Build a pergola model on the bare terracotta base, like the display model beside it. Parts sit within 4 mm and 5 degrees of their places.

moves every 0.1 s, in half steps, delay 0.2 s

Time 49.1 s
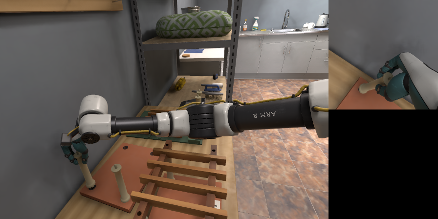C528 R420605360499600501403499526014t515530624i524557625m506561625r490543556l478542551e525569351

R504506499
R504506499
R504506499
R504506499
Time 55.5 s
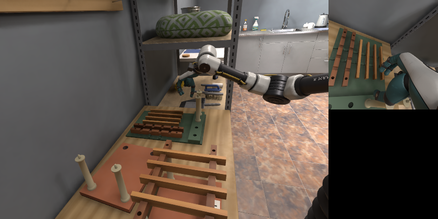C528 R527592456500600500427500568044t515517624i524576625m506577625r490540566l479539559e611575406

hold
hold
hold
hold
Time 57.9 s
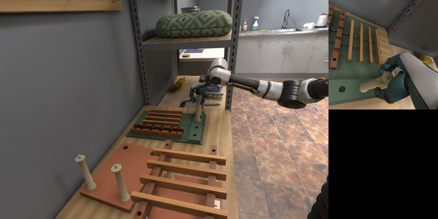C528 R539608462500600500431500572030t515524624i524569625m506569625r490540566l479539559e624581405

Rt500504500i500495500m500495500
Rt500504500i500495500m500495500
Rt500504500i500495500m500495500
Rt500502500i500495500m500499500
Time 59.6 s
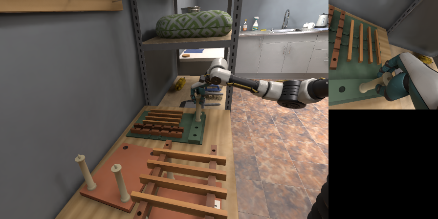C528 R539608462500600500431500572014t515530624i524559625m507561626r490540559l479540553e624581405

Rt501513496i499494498r499501499l500501499
hold
Rr499501499
hold
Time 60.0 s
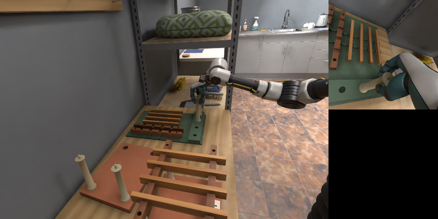C528 R539608462500600500431500572014t516531624i524559625m506561625r490541556l478542551e623581405

R502486497t501513496r500502499
R502472497t501514496
R495454492
R486442484500498500500
R466448463500496500500
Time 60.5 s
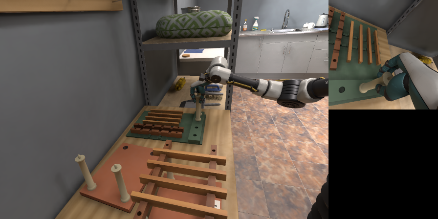C528 R539605462500600500431500573014t516531624i524559625m506561625r490543556l478542551e624580406

R443470439500494500500
R424490421500492500500
R419496415500490500500
R419496415500490500500
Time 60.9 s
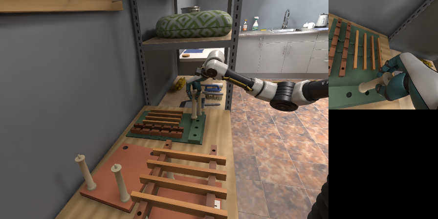C528 R531598453500600500429500570014t516531624i524559625m506561625r490543556l478542551e615581403

R420496416500490500500
R420496416502490501500
R420496416501490503500
R420496416499490502500
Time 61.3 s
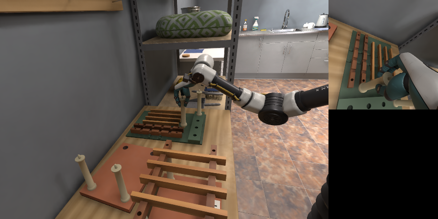C528 R514598437500600500424501565014t516531624i524559625m506561625r490543556l478542551e597586389

R420494416500490500500
R420494416500490500500
R420496416502492501500
R423496420502492501500
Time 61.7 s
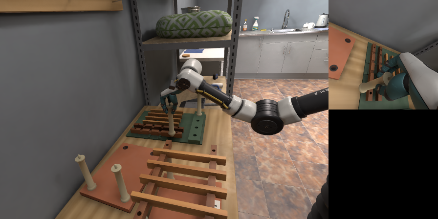C528 R498598421500600500420500560014t516531624i524559625m506561625r490543556l478542551e583585375

R428496425501492503500
R442498438499492502500
R458506453
R477506472500498500500
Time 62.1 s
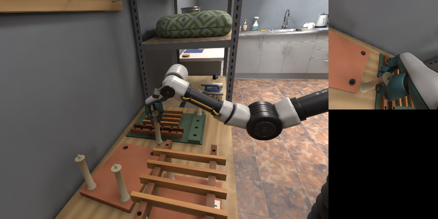C528 R483598405500600500417500555014t516531624i524559625m506561625r490543556l478542551e572579362

hold
R500496496
hold
hold
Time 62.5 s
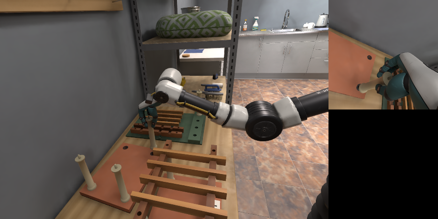C528 R478600401500600500416500554014t516531624i524559625m506561625r490543556l478542551e569576358

R499498497t500514496i498493498m500492497
R498500496502500501500
R498502496
R498502496503500499500
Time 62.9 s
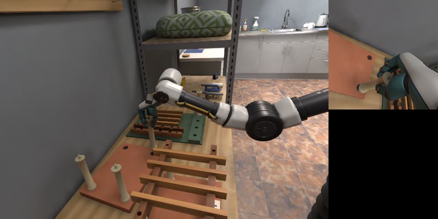C528 R478600401500600500416500554014t515531624i524559625m506561625r490543556l478542551e569576358

R498506496
R497506493
R499508494502500501500
R499508497
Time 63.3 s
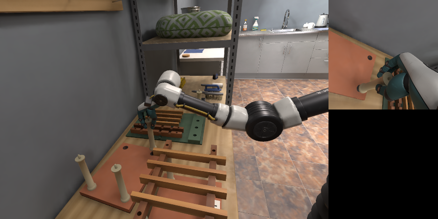C528 R477602400500600501416500554014t515531624i524559625m506561625r490543556l478542551e568576357

R501508498503500499500
R501508498
R502508497
R502508497
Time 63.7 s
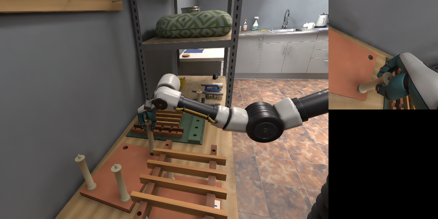C528 R477604400500600502416499554014t515531624i524559625m506561625r490543556l478542551e568577356

R502506497
R502508497
R501508498
R503508499
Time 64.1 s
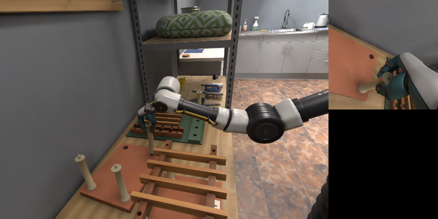C528 R476606400500600502416499554014t515531624i524559625m506561626r490543556l478542551e569577356

R503506499
R504506498
R502506497
hold
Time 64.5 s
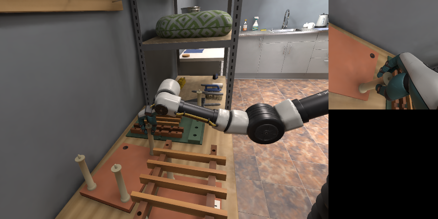C528 R476609400500600502416499554014t515531624i524559625m506561626r490543556l478542551e569578356

hold
hold
R501496498500500500500
hold
hold
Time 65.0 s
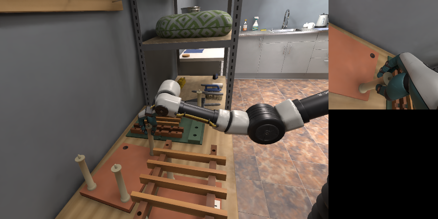C528 R476609400500600502416499554014t515531624i524559625m506561625r490543556l478542551e569578356

hold
Rt501513496i499494498
Rt500506498i500497499m500496498
Rt500499500i500501500m500501500
Rt500498500i500503500m500503500
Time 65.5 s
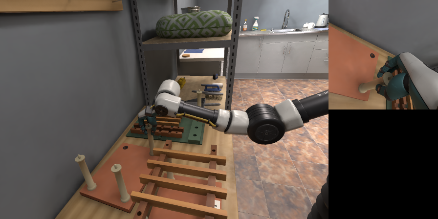C528 R476609400500600502416499554014t515531624i524559625m506561625r490543556l478542551e569578356

Rt500496500i500505500m500504500
Rt500492500i500511500m500509500r500498502l500499502
Rt500494500r500499504l501498503
Rt500497500i500506500m500505500r500498507l501498506
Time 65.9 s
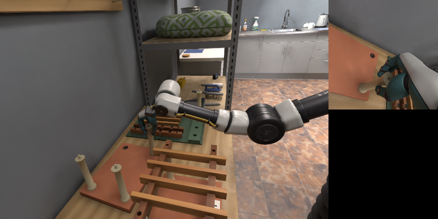C528 R476609400500600502416499554021t515527624i524563625m506564625r490543556l478542551e569578356

Rl500499504
Rr500500504
Rr500500502l500500502
Rr500500502
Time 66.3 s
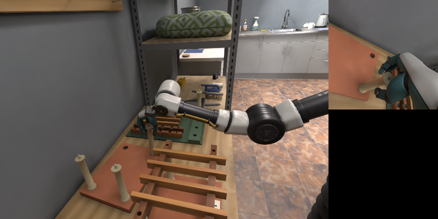C528 R476609400500600502416499554033t514523624i524571625m506571626r490541563l478540557e569578356

Rr500500502
Rr500500502l501500501
R502494497t501494500i500506500m500506500r500499501
R502482497
R502466497l500500501
R502438497
R508422502
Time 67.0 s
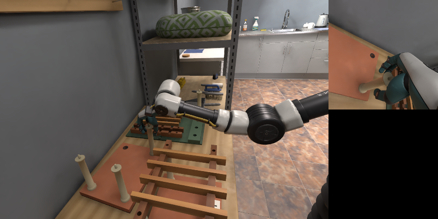C528 R477608400500600502416499554042t515519624i524575626m506575626r490540566l479539559e569578356

R525426525
R547446550
R566472571
R575488581
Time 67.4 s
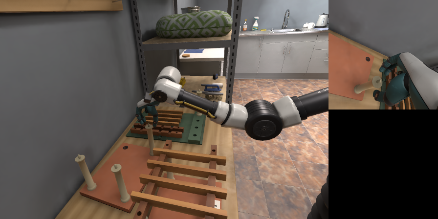C528 R478596402500600502416498554045t515517624i524576625m506577626r490540566l479539560e568575358

R579494586
R577496585498498499500
R577494585
R578494583
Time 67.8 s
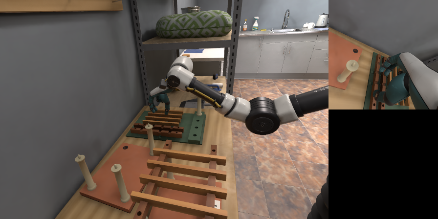C528 R492593418500600502416499554045t515517624i524576625m506577626r490540566l479539560e576579370

R578494583
R577496585
R577496585499500502500
R575494584
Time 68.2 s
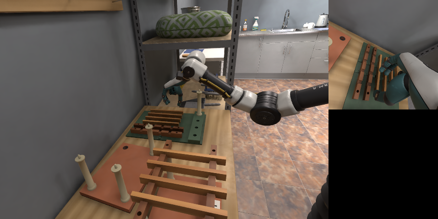C528 R507592435500600502415499553045t515517624i524576625m506577626r490540566l479539560e588581385

R579494586
R577494585
R580496584498500499500
R576494582
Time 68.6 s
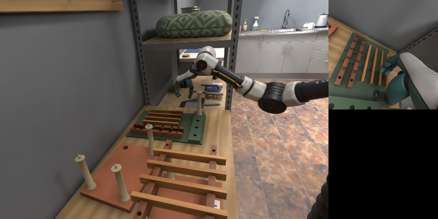C528 R521592452499600501415499553045t515517624i524576625m506577626r490540566l479539560e603578399

R572494577
R565494570
R553496556
R538496537
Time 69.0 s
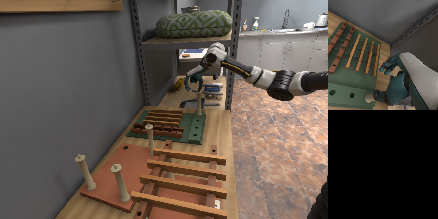C528 R536592469500600500415500553045t515517624i524576625m506577626r490540566l479539560e616571409

R522496518
hold
hold
R502498497
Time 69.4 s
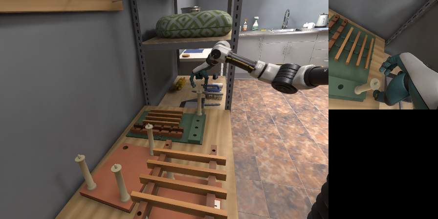C528 R544592478500600500415500553045t515517624i524576625m506577626r490540566l479539560e620566412

R502516497
R500536496
R500554496
R499558497
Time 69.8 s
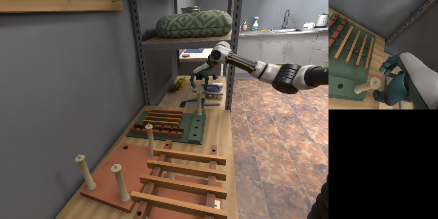C528 R544594478500600500415500553045t515517624i524576625m506577626r490540566l479539560e621567412

R502556497
R502542497
R502522497
hold
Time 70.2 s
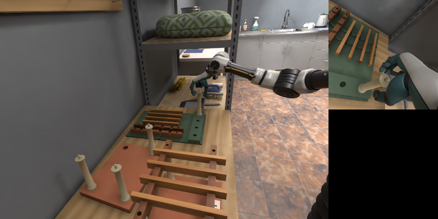C528 R544606478500600500415500553045t515517624i524576625m506577626r490540566l479539560e621571411

hold
Rt500505500i500495500m500494500
hold
Rt500505500i500495500m500494500
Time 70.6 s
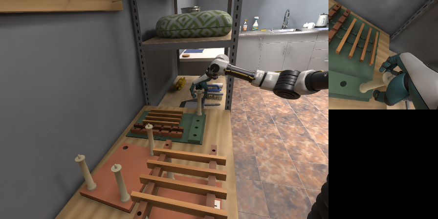C528 R544608478500600500415500553043t515518624i524575626m506576626r490540566l479539560e622572410

Rt499504500i500494500m500494500
Rt499504500i500495500m500494500
Rt500504500i500494500m500494500
Rt500504500i500494500m500494500
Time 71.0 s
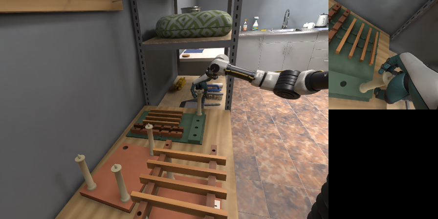C528 R544608478500600500415500553031t515523624i524569626m506568626r490540566l479539560e622572410

Rt500504500i500494500m500494500
Rt500504500i500494500m500494500
Rt500505500i500494500m500494500
Rt500499500i500494500m500499499
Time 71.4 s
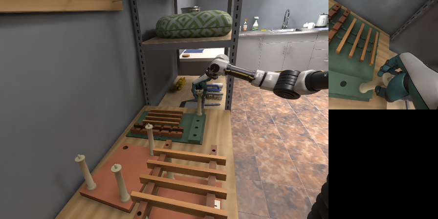C528 R544608478500600500415500553019t515527624i524562626m506561626r490540566l479539560e622572410

Ri500494500
Rt500506499i499498499m500496498
Rt501514497i499497498m500493498r500501498l500500498
Rt501515496r500500497l501500497
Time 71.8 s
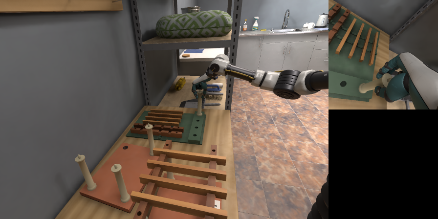C528 R544608478500600500415500553017t515526625i524556626m506559625r490540566l479539560e622572410

Rt501513497m500493498r500500497
Ri499495498m500492497r500500497l501501497
Rr500500497
Rr500500497l500500498
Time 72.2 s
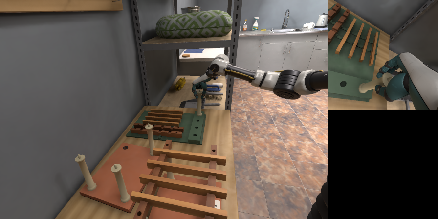C528 R544608478500600500415500553014t516529624i524557626m507559626r490540563l479540557e622572410

Rt500513497r500500497l500500498
R502488497l500500498
R502476497t500514496m499492496r500501497l500501498
R502456497500498500500l500501498
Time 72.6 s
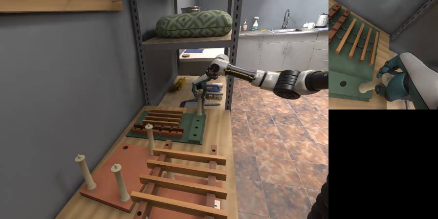C528 R544608478500600500415500553014t516529625i524557625m507559626r490540559l479540554e622572410

R500438496m499491496
R495434492500494500500t500515496i498494498r500501499l500501499
R491448488498490499500t500516495m499490496
R491468488498488499500r499501499
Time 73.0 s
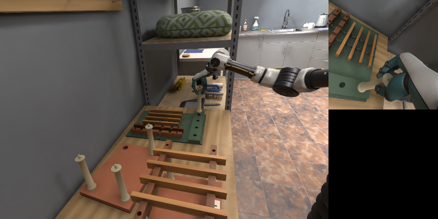C528 R544600478500600500415500552014t516529625i524557625m507559626r490541557l478541552e621570411

Rr499501499
R500492496r499502499
hold
hold
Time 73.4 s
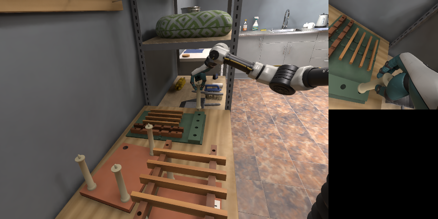C528 R542595477501600499412501547014t516529624i524557625m506559626r490542556l478542551e618567411

hold
hold
R503496495
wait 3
B500499501
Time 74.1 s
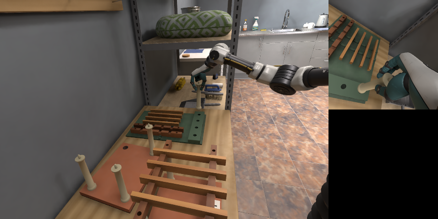C528 R542595477501600499412501547014t516529624i524557625m506559626r489543556l478542551e618567411

B498496506
B496492512
B495488519
B493483526
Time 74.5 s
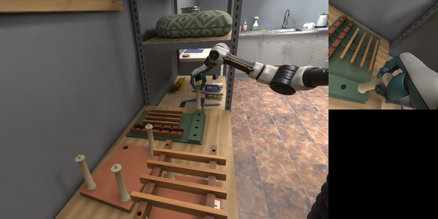C528 R541595476501600499412501547014t516529624i524557625m506559626r489543556l478542551e618567412

B492479532
Rt499515496i499494498m500489495 B490475538
B489472543
B487468549
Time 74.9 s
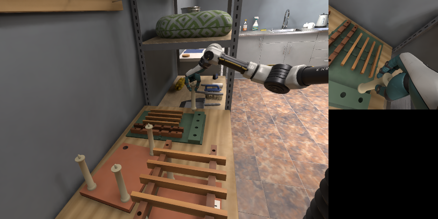C528 R532595475501600499408501540014t516529624i524557625m506559626r489543556l478542551e613567416

B487465553
B486463556
B485460560
B485459563
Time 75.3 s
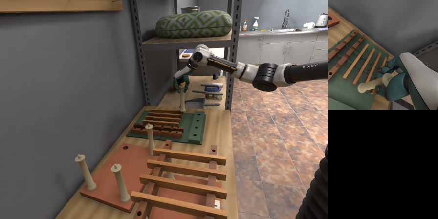C528 R516595472501600499404501528014t515529625i524557625m507559626r489543556l478542551e604567424

B484457565
B484457566
B484456567
Ri499496498m498489494 B484456566
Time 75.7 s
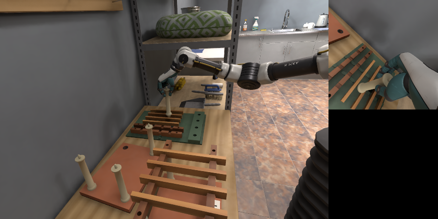C528 R495595464501600500401501510014t515529625i524557625m507559626r489543556l478542551e590567432

B484457565
B484458564
B485459562
B486461559
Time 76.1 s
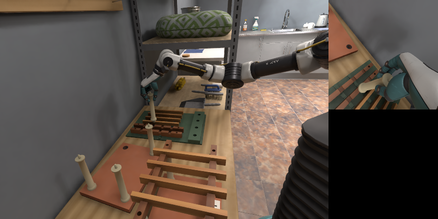C528 R474595451501600500400501491013t515529625i524557625m505558625r489543556l478542551e573567438

B486463556
B487466551
B488470547
B490473542
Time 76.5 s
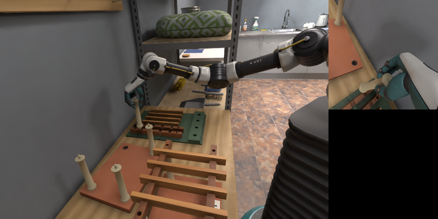C528 R457595437501600500403501475013t515529625i524557625m505558625r489543556l478542551e557567440

B491477536
B492481529
B493485524
B495489517
